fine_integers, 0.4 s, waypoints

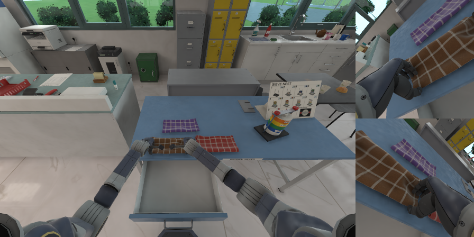R 592 -56 816, 4 0 -100, 100 0 4, 37, tips 15 21 124, 21 72 125, 4 73 125, -13 72 122, -28 75 110. L 589 173 816, 4 0 -100, -100 0 -4, 37, tips 15 -20 124, 21 -72 125, 4 -73 125, -12 -72 121, -27 -74 109. Base. Head 0 44. Camera 112 0 1563, 72 0 -70, 0 -100 0
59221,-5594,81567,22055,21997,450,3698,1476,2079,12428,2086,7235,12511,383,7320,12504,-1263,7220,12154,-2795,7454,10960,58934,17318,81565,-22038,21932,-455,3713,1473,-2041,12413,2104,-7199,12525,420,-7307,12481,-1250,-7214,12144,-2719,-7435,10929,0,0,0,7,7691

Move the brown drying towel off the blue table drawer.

59589,-5687,81003,22030,22004,495,0,1875,6044,11012,1990,5126,11974,390,6012,12154,-1262,6425,12152,-2798,6668,10959,59231,17350,81051,-21988,21897,-546,0,1877,-5923,11166,2075,-4969,11959,426,-6007,12248,-1249,-6469,12143,-2717,-6656,10929,-2,0,1,7,7693
